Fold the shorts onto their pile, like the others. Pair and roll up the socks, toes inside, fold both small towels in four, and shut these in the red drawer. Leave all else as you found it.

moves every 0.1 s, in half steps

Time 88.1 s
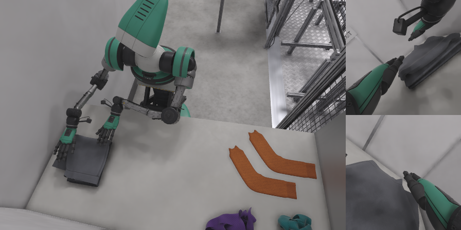C560 R335760342491589456483455413030t556604574i527643597m505654602r483641603l460623585e352754467 L384763368485589458530545584030t558397574i527356597m504346602r482355598l460377585e481733380

R499528432 L493530498t499500500e495506504
R499528435 L493530498e495504504
R497532436r500503496 L496532498e497508505
R497536444 L497532500e498510507
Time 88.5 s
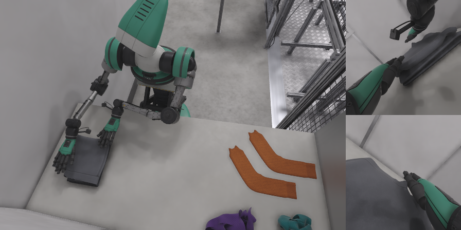C560 R334767329491589456483455412030t556604574i527643597m505654602r483642601l460623585e355753454 L383770367485589458530545584030t557397574i527356597m504346602r482355598l460377585e480734382

R497540457r500499500 L497530500t497499500
R498538473r500503496 L497524500t499500500
R500532484 L497518500t501500500
R499520493 Lt501500500
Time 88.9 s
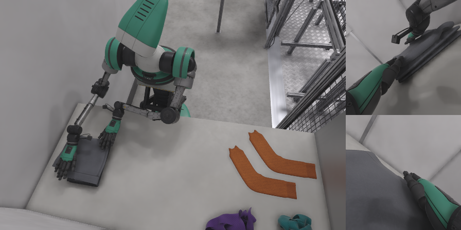C560 R334774324491589456482455413030t556604574i527643597m505654602r483642602l460623585e358753448 L382775367485589458530545584030t557396574i527356597m504346602r482355598l460377585e479736383

R500510497 L500502500
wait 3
R500498500
hold
R500500500 L500502500
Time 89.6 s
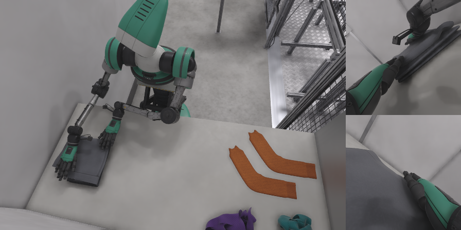C560 R334775323491589455482454413030t556604574i527643597m505654602r483642601l460623585e358753448 L382775367484589458530545584030t556396574i527356597m504346602r482355598l460377585e479736383

R500504500 L500504500
R500506500 L501506502
R501506502 L501506502
R501506502 L500506500
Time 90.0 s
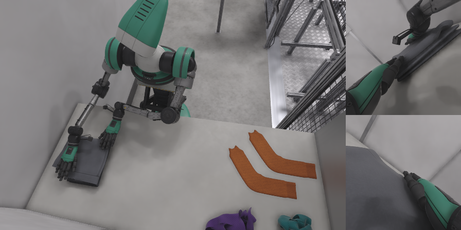C560 R334776324491589455483454413030t556604574i527643597m505654602r483642601l460623585e358754448 L382776367484589458530545584030t556396574i527356597m504346602r482355598l460377585e479737383

R500506500 L500506500
R500506500r500499500
R500504500r499503496 L500504500
R500504500 L500506500
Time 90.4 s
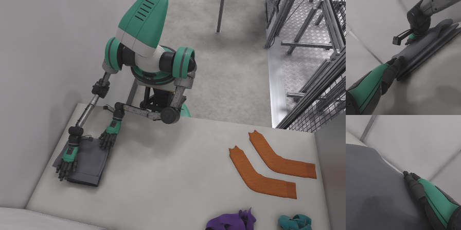C560 R334777323491589455482454413030t556604574i527643597m505654602r483641603l460623585e358754448 L382777367485589457530545584030t556396574i527356597m504346602r482355598l460377585e479737384

R500506500 L501506502
R500506500 L501506502
R501506502r500503496 Li500500499
R500506500 L500504500
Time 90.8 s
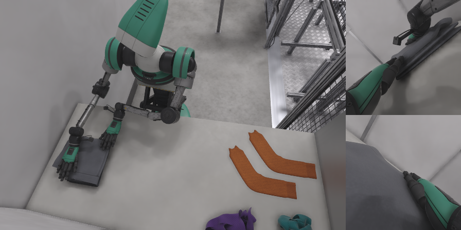C560 R334779324491589455483454413030t556604574i527643597m505654602r483642601l460623585e359754448 L382778367484589457530545584030t556396574i527356597m504346602r482355598l460377585e479738384

R500506500 Lm500501500
R500504500 L500504500
R500506500 Li500501501
R500506500 Lm500501501
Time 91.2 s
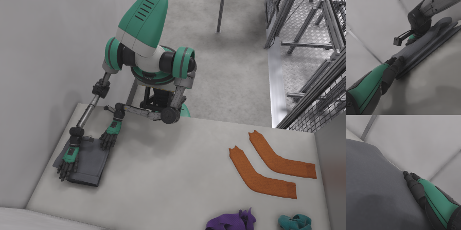C560 R334780323491589455483454413030t556604574i527643597m504654602r483642601l460623585e359754448 L382778367484589457530545584030t556396574i527356596m504346601r482355597l460377585e479738384

R500506500 L500502500
R500506500 L500504500
R500508500 Li499501501m500501502
hold
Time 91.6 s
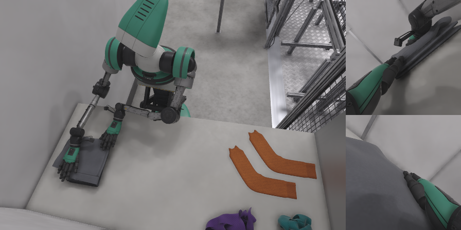C560 R334781323491589455482454413029t556604574i527643597m504654602r483642601l460623585e359754448 L382779367484589457530546584030t556396574i527356596m504346601r482355597l460377585e479738384

L498502501i499501502
R500504500t500500501 L500504500i500501502
R500506500 L500504500
Lm501502502
hold
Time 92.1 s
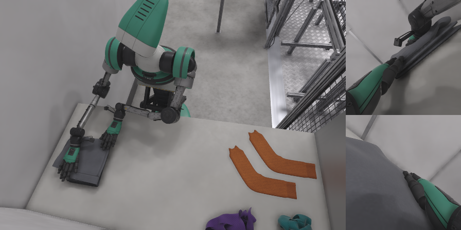C560 R334781323491589455482454413029t556604574i527643597m504654602r483642601l460623585e359754448 L382779367484589457530546584030t556396574i527356596m504346601r482355597l460377585e479738384

Rt500499501 Lm501502503
hold
Rt500500501 Lm500503503
Li500502502m500501501
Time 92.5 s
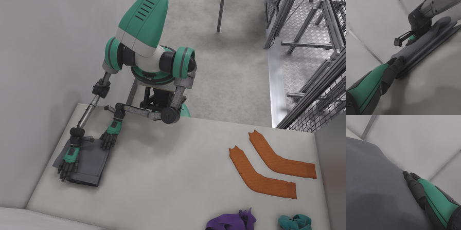C560 R334781323491589455482454413030t556604574i527643597m504654602r483642601l460623585e359754448 L382779367484589457530546584030t556396574i527356597m504346602r482355597l460377585e479738384

Lm500502501
R498502501t498500501 L499500498m500503502
R498490501t496501501e501488502 L497490500e510520523
R497472500e503468500 L498472501500500500500e517532549
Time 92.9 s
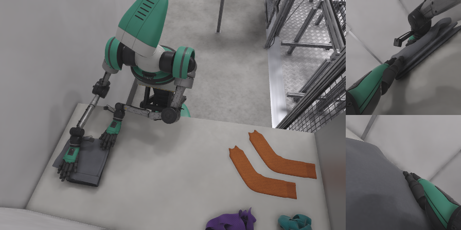C560 R334780323491589456482455413029t554604575i527643597m504654602r483642601l460623585e359754449 L382778367484589457530545584028t556396574i527357598m504348603r482355597l460377585e480740386

R500452500t501500500e504450499 L501456502e518524564
R501440502t501500500e503444500 L503444500i500499500m500500501e513510566
R501444502e503446500 L501444502i500499499m500499500e509500562
R500454500t501500500e504450499 L500454500i500499499m500498499e504490553
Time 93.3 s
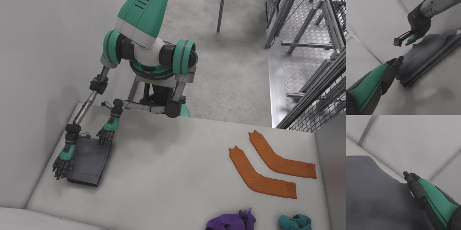C560 R334768324490589455483454413029t555604575i527643597m505654602r483642601l460623585e360743448 L382766367484589457530546584028t556396574i527357598m504348603r482355598l460377585e483743398

R502462499e506452500 L500462500m500498498e502484548
R500462500e506450500 L500462500e501482550
R500462500e506450500 L501462502500500500500e499482554
R501468502t498501500e507452499 L500468503e497482561
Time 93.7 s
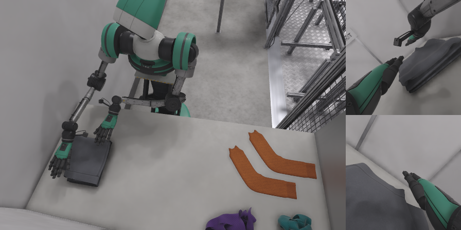C560 R334760323491589455482454413030t557603575i527643597m505654602r483642601l460623585e361733448 L382758367485589457530545584030t556396574i527356597m504346602r482355598l460377585e483739409

R501482502t499500500e507460499 L500482503e496488562
R500498500t499501500e504480499 Le495500549
Rt502500500e502496499 L502504499500500500500
Rt500500499
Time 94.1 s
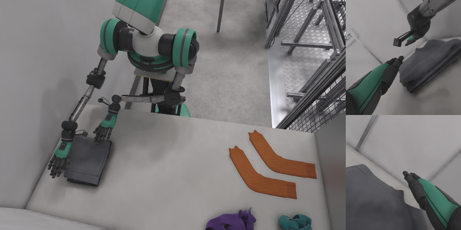C560 R334759324491589455483454413030t556604575i527643597m505654602r483642601l460623585e362728448 L382757367485589458530545584030t556396574i527356597m504346602r482355598l460377585e482738418

hold
Rt499500500
R505494506502500499500 L507496499500500500500
R518494514504500499500 L519494491503500500500e517496477
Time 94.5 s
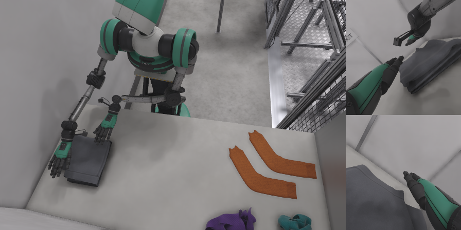C560 R334759324491589456482455413030t555604574i527643597m505654602r483642601l460623585e362728448 L383757367485589457530545584030t556396574i527356597m504346602r482355598l460377585e483738418

R532492525506498500500 L535494480506500498500e534492457
R549490534508496501500 L552490468507502496500e548488445
R557488541511496498500 L562490462510502496500e555492454
R561486542511496498500 L566488460512502495500e555494468
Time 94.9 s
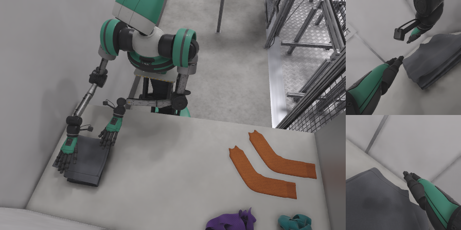C560 R344757331492592461484461409030t555604574i527643597m505654602r483642601l460623585e363732454 L394755360486592463532539586030t556396574i527356597m504346602r482355598l460377585e492736409

R561486545511496498500 L565488462512502495500
R561486545511496498500 L565488462512502495500
R562488544511496498500 L565490462510500496500
R562488544511496498500 L564490460510500496500
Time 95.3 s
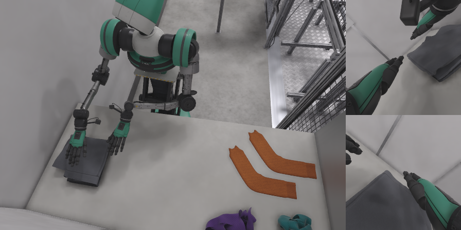C560 R357755341494595468486468406030t555604574i527643597m505654602r483642601l460623585e364735461 L407753353489595470534532589030t556396574i527356597m504346602r482355598l460377585e503736405

R562488544514496498500 L564488460512502495500
R562488544514494498500 L566488460512502495500
R562488544511494498500 L566488460510502496500
R562488544511496498500 L565490462510502496500
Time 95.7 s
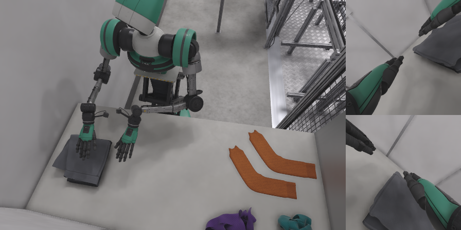C560 R370752350496597476488475404030t555604574i527643597m505654602r483642601l460623585e365737465 L421751345491597478536524590030t556396574i527356597m504346602r482355598l460377585e512734403

R562486544514496498500 L564490460510502496500
R564488542514496498500r500499500 L565490459509500495500
R561488542511494498500r500503496 L565488459510500494500
R562488544511494498500 L565488462512502495500
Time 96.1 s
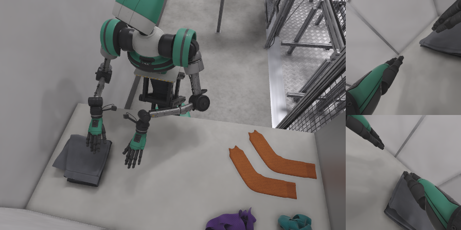C560 R383750359498599484491483402030t555604574i527643597m505654602r483641603l460623585e367739467 L434749336494599485538516591030t556396574i527356597m504346602r482355598l460377585e521731400

R562488544513496499500 L565490462510502496500
R562488544513496499500 L565490462510502496500
R561488542511496498500 L566490460510500496500
R561488542513496497500 L566490460510500496500
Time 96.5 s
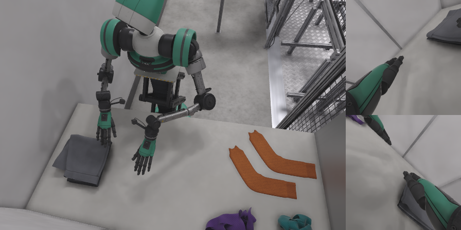C560 R396748369499600492493492401030t555604574i527643597m505654602r483642601l460623585e370740467 L448748329497600493539508592030t556396574i527356597m504346602r482355598l460377585e528727398

R557488541511496498500 L562490462510502496500
R551488537510496499500 L555490465510502496500
R543492531510496499500 L546492473507502496500
R533494522507498499500 L534494481506500498500
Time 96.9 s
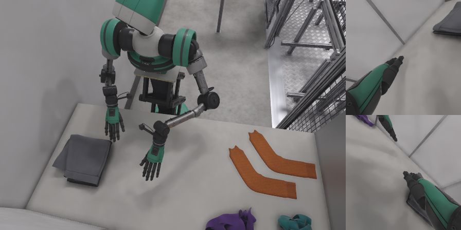C560 R406746376500600499496499400030t555604574i527643597m505654602r483642601l460623585e373741466 L459746322499600499541501591030t556396574i527356597m504346602r482355598l460377585e533723396

R520494514504498499500 L521496487
L510498494
hold
R500500500
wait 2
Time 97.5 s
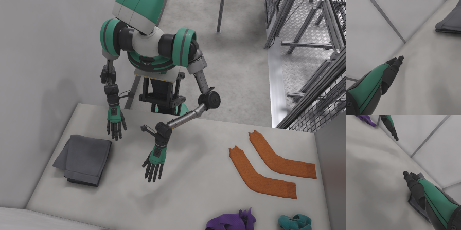C560 R408745377500600500496500400030t555604574i527643597m505654602r483642601l460623585e374742465 L461746321499600500540500591030t556396574i527356597m504346602r482355598l460377585e534722396

hold
R500502500 L497500500
hold
hold
Rr500499500
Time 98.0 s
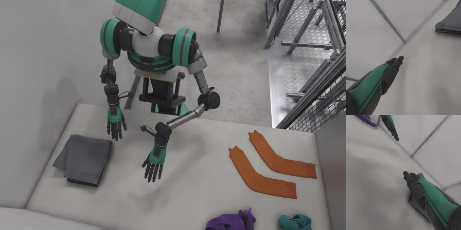C560 R408746377500600500496500400030t555604574i527643597m505654602r483642601l460623585e374742465 L460746321499600500540500591030t556396574i527356597m504346602r482355598l460377585e533723396

Rr499503496
hold
Lt508506503i499504504m500502502
Lt522530519i498513513m500511510r501505505l501501501
Rr500503496 Lt516560537i496522520m500527519r502514513l503505506
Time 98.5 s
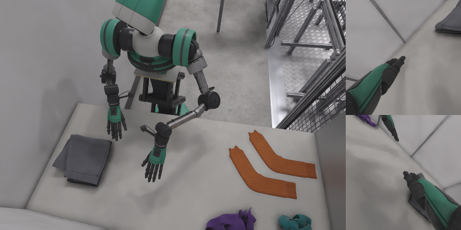C560 R408746377500600500496500400030t555604574i527643597m505654602r482642601l460623585e374742465 L461746321499600500540500591033t566404579i526361602m504350605r483356599l460377585e533723396

Lt484584546i496529521m500534518r504529520l507511511
Lt445586532i497521513m500533512r504524515l509512512
Lt445560514i498516508m500521506r503519509l508512510
L500500500t468531499m500511502r501512505l505508506
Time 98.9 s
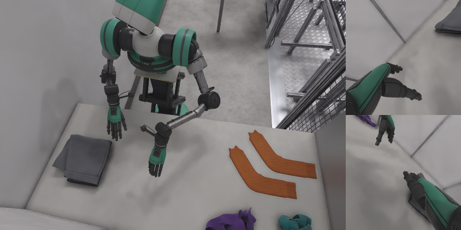C560 R408746377500600500496500400030t555604574i527643597m505654602r483642601l460623585e374742465 L461746321499600500540500591095t530500626i521391623m504390625r487385618l469390598e533723396

Lt490512497l503506504
Rr500501498 Lt493505498
Rt509494503i499496504m500498502
Rt523470518i497486514m500489510l501499502
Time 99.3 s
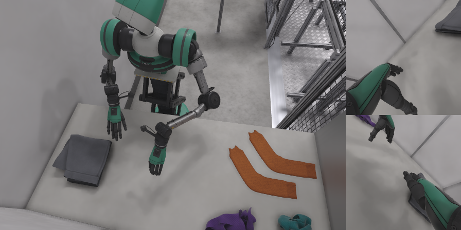C560 R408746377500600500496500400030t557603575i526642598m505653602r483640603l460623585e374742465 L461746321499600500540500591096t516512623i521394624m504394625r487393622l472396602e533723396

Rt516441537i496476521m500474518r502490508l503496506 Lt499500500
Rt484417545i496470521m499464518r504475516l507490512
Rt445414532m499470512r504474515l509488512
Rt445439514i498486507m500481506r502482508l508487511
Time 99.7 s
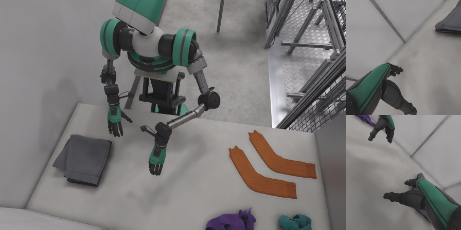C560 R408746377500600500496500400079t553520624i522611622m504617623r487617619l467614595e374742465 L461746321499600500540500591096t515512623i521394624m504394625r487393622l472396602e533723396

Rt468468499m500489502r501492502l505492506
Rt490487497m500494501r500494501l502495504
Rt494496498
Rr500498500l501500500 E505503
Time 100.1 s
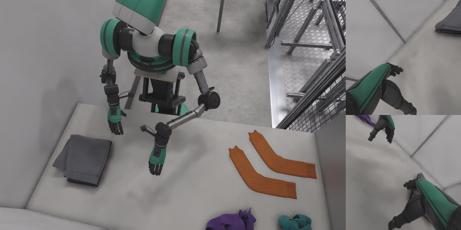C560 R408746377500600500496500400096t519488623i521606624m504606625r487607621l471605602e374742465 L461746321499600500540500591096t515512623i521394624m504394625r487393622l472396602e533723396

Rt496500500 E526514
E557531
E587547
E601555
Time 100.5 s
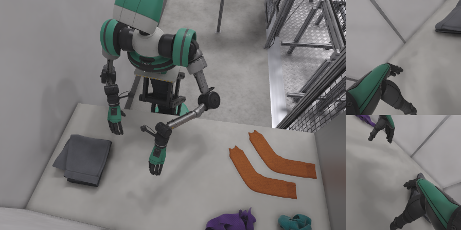C560 R408746377500600500496500400096t515487623i521606624m504606626r487607621l472604602e374742465 L461746321499600500540500591096t515512623i521394624m504394625r487393622l472396602e533723396

E594550
E566535
hold
hold
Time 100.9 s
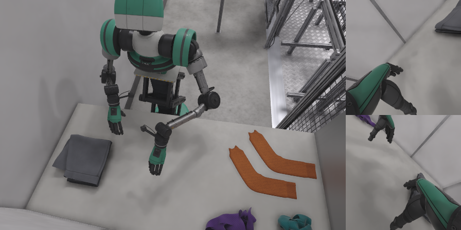C560 R408746377500600500496500400096t515488623i521606624m504606626r487607621l472604602e374742465 L461746321499600500540500591096t515512623i521394624m504394625r487393622l472396602e533723396

hold
hold
hold
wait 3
B500503501
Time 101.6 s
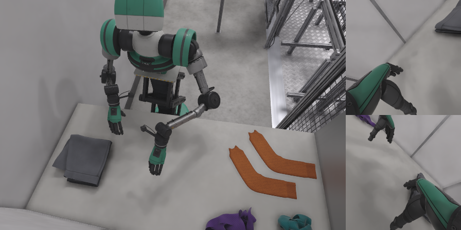C560 R408746377500600500496500400096t515488623i521606624m504606626r487607621l472604602e374742465 L461746321499600500540500591096t515512623i521394624m504394625r487393622l472396602e533723396

B500508503
B499514505
L506500499500500500500 B499520508
B499526511
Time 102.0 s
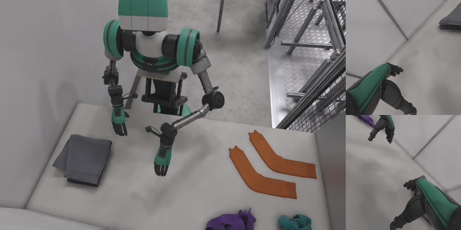C560 R416746375500600500498500400096t515488623i521606624m504606626r487607621l472604602e379742463 L469746320500600500539500592096t515512623i521394624m504394625r487393622l472396602e539723396

B498532513
B498538515
B498543517
B497547520
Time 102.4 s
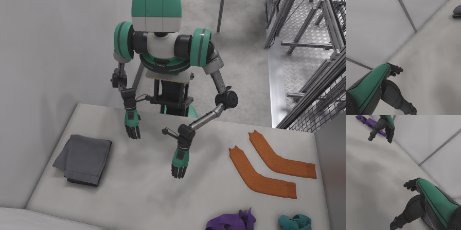C560 R436746369500600500503500400096t515488623i521606624m504606626r487607621l472604602e394742456 L492746316500600500535500594096t515512623i521394624m504394625r487393622l472396602e557723396

B496551521
B497554522
R502498500 B497557523
B496559525
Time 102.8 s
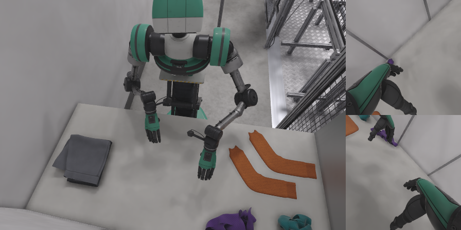C560 R464746363500600500509500400096t515488623i521606624m504606626r487607621l472604602e416742447 L524746314500600500528500596096t515512623i521394624m504394625r487393622l472396602e583723397

B496561525
B496562526
B496562526
B496562525
